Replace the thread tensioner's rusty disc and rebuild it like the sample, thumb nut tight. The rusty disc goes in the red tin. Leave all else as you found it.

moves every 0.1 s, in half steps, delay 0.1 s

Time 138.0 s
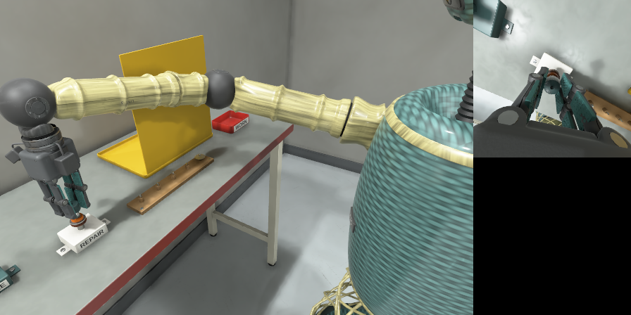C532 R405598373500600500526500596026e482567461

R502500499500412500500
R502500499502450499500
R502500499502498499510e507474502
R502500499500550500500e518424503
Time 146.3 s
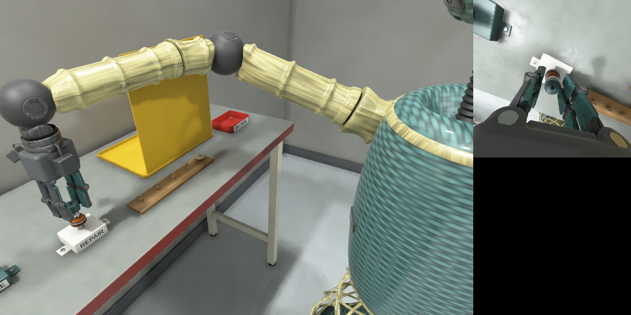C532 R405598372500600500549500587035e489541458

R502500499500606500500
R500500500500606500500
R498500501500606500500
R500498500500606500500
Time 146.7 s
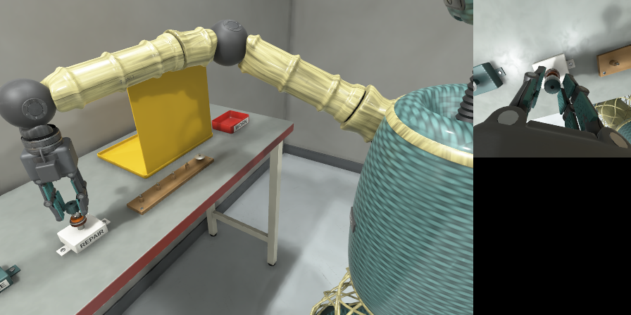C532 R405598372500600500597500526035e492534455

R502498499500606500500
R502498499501606502500
R500500500501606502500e514462477
R500500500500608500500
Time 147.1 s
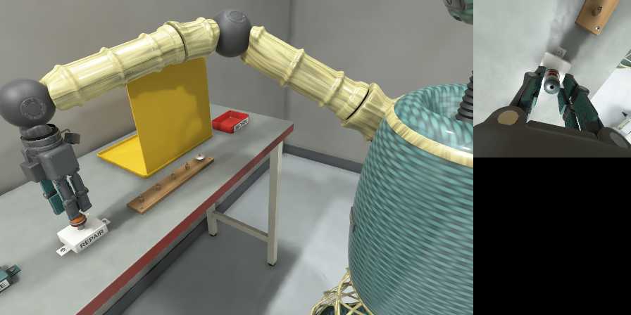C532 R405598372500600500585500448035e494527452

R500498500500608500500
R500498500500582500500
R500498500500538500500
R500500500500510500500
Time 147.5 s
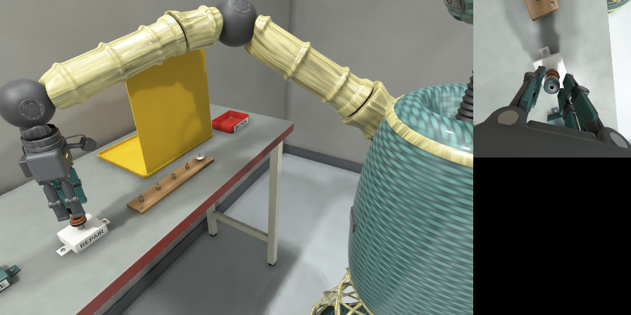C532 R405598372500600500532500405035e497520447

hold
R502500499
R502500499500474500477
R500498500500432500500
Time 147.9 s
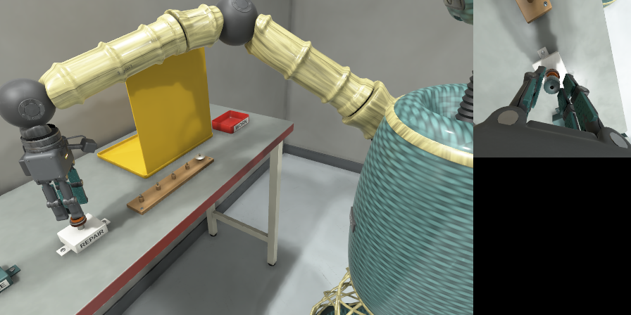C532 R405598372500600500523500403035e497520447

R500500500500402500500e487528520
R499500498500394500500
R499500498500394500500
R499500498500392500500
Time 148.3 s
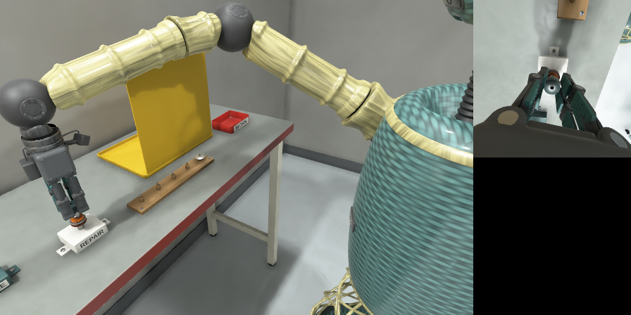C532 R405598372500600500576500436025e495525451

R499500498499392498500
R499500498499392498500
R499498498498394499500
R501498498498394499500
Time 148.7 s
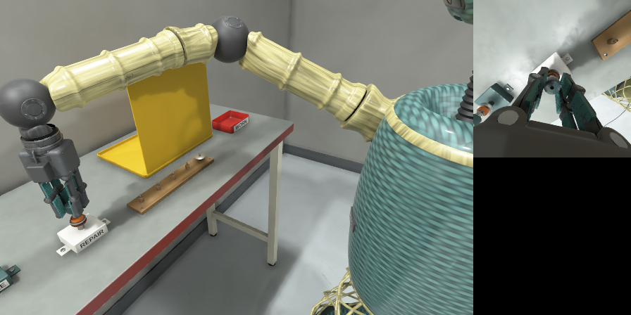C532 R405598372500600501599500511025e492533455

R501498498499394498500e492524508
R501498498499396498500
R501498498499398498500
R501498498499398498500
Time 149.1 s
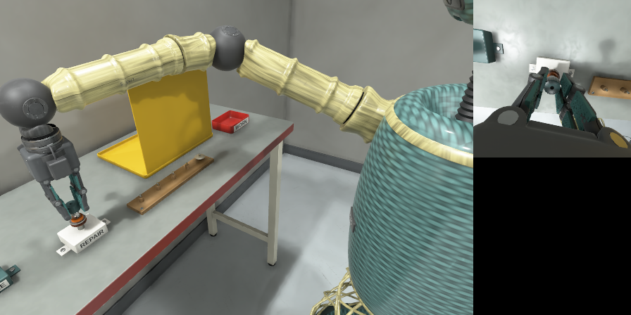C532 R405598372500600500561500579025e490539458

R501498498499398498500
R501498498499398498500
R501498498500410500500
R501498498500450500500
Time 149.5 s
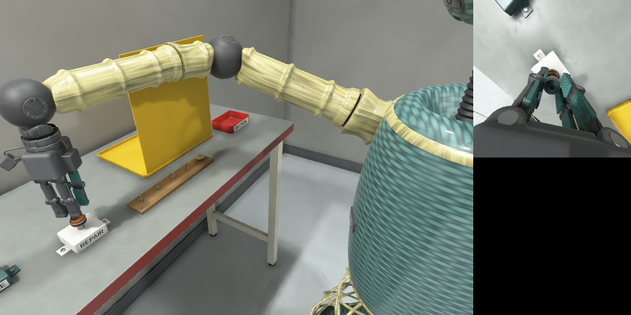C532 R405598372500600500498500600025e488545459

R501498498500498500510
R501498498500550500500
R501498498500588500500e510466491
R500500500500604500500e518442482
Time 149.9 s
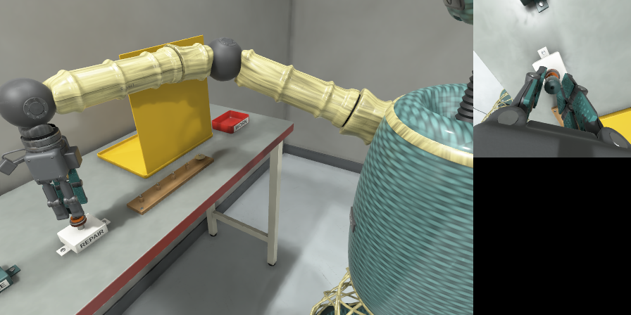C532 R406598372500600500483500598036e488545459

R500498500500604500500
R500498500500604500500
R499500502500604500500e513466488
R501500502501604502500
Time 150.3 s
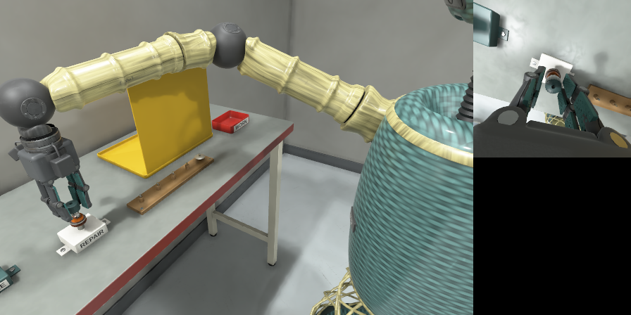C532 R405598372500600500558500582035e491535456

R502498499501606502500
R501500498500606500500
R500500500500604500500
R500500500501604502500e515464479
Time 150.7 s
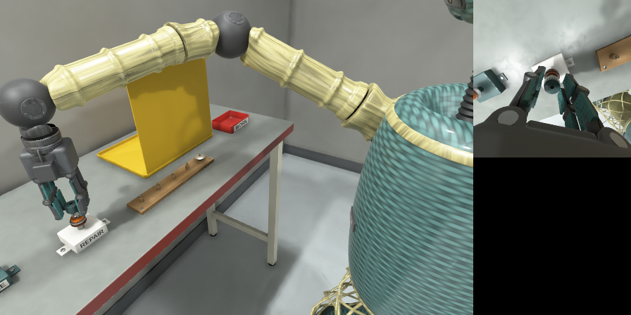C532 R405598372500600500599500515035e494528453

R500498500501608502500
R500498500500610500500
R500500500500608500500e517464470
R500500500500576500500
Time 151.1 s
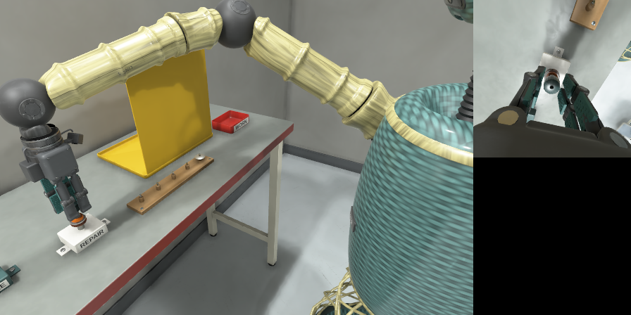C532 R405598372500600500579500439035e496521447

R502496499501530502477e502498499
R500498500500474500500
R498500501500424500500
R499502498500396500500
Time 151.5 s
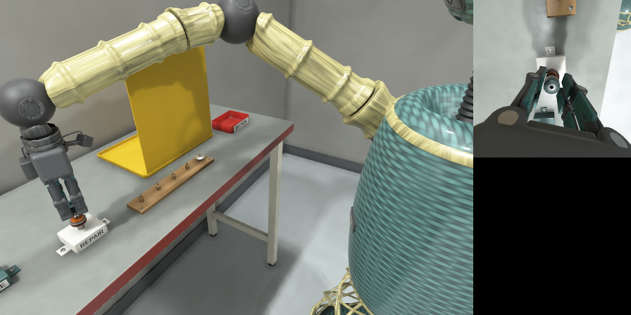C532 R405598372500600500562500421026e497520447

R499502498500388500500
R500502500499390498500
R499500498499392498500
R499500498499394498500e488532518
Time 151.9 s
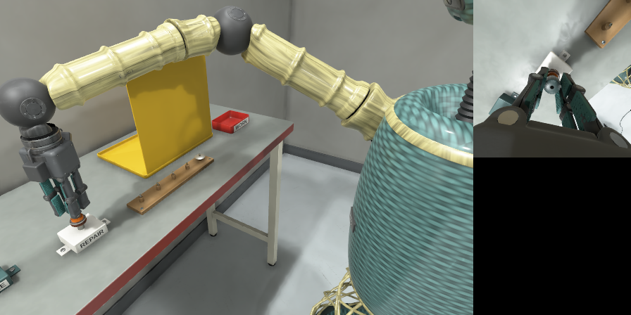C532 R405598372499600501599501489025e494527452

R499500498499394498500
R499500498499394498500
R499500498499392498500
R499500498499394498500
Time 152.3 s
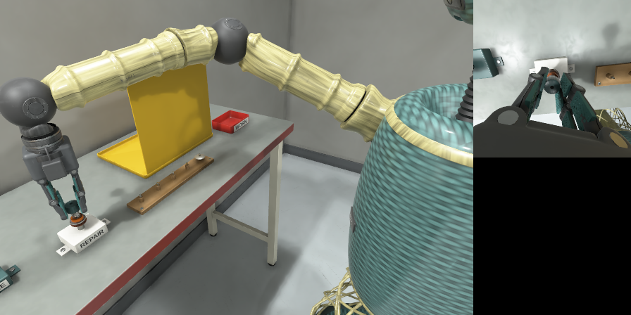C532 R405598372499600500578501563025e492534456

R499500498499394498500
R499500498501394498500
R499500498501394498500e492522502
R499500498500408500500
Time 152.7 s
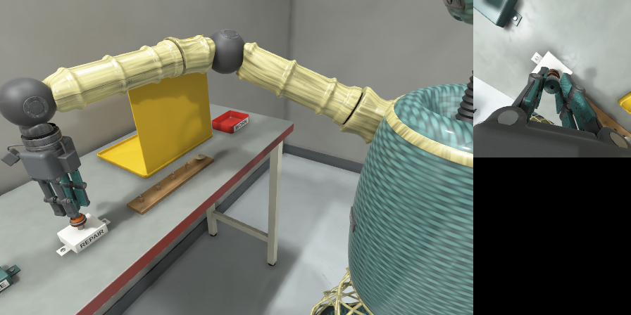C532 R405598372500600500519500598025e489541458

R499500498500448500500
R499500498500482500500
hold
hold
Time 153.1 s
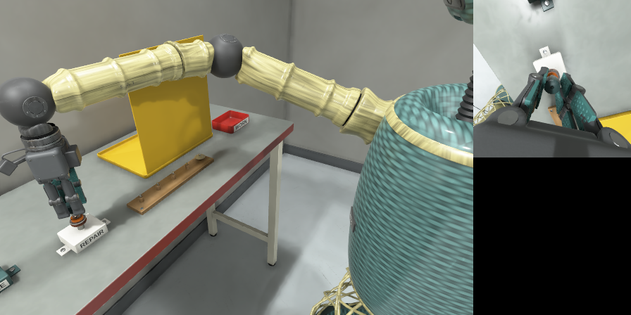C532 R405598372500600500466500594025e488543459

R499500498500544500510
R501500498500588500500
R501500498500604500500
R502500499500604500500
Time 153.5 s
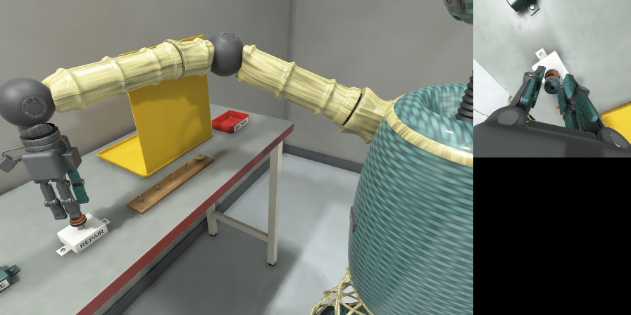C532 R405598372500600500488500599036e489541458

R501500502501604502500
R500500500501604502500
R500498500500606500500e513466486
R500498500500606500500
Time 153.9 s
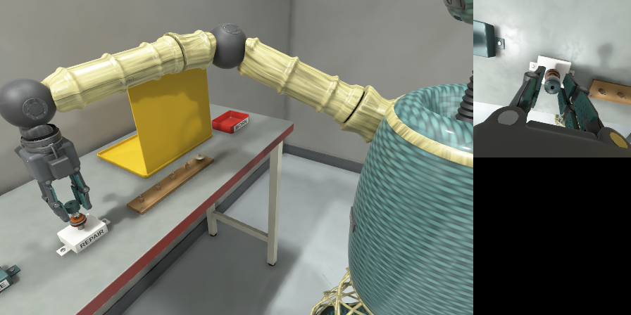C532 R406598372500600500562500578035e491536456

R500498500500604500500
R500500500500604500500
R500500500501606502500
R502498499501606502500e515462479
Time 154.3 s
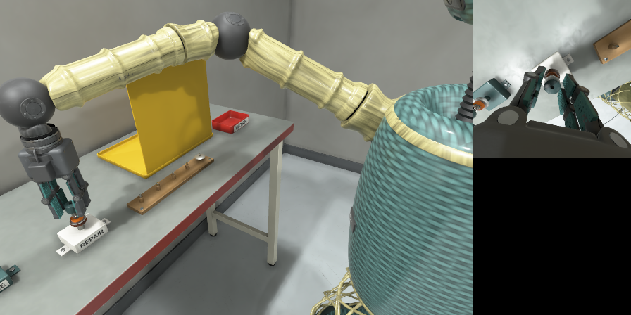C532 R405598372500600500600500500035e493529453

R502498499500608500500
R500500500500610500500
R500500500500584500500
R500498500501540502500
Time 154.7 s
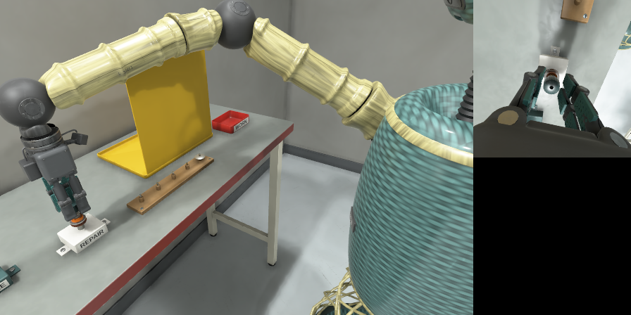C532 R405598372500600500568500426035e496521448

R500498500500486500477
R502500499500432500500e492518515
R500502500500400500500
R502500499500390500500
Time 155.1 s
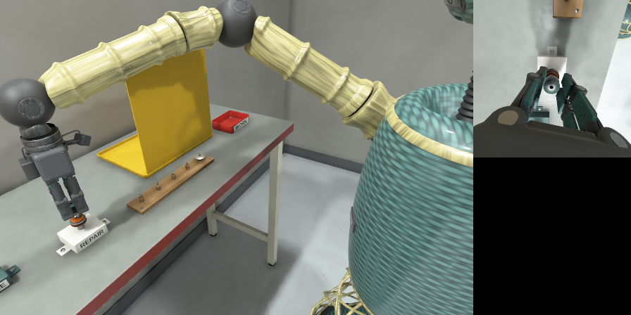C532 R405598372500600500572500430026e496522448

R502500499499390498500
R501500498499392498500e486532518
R501500498499394498500
R501500498499394498500
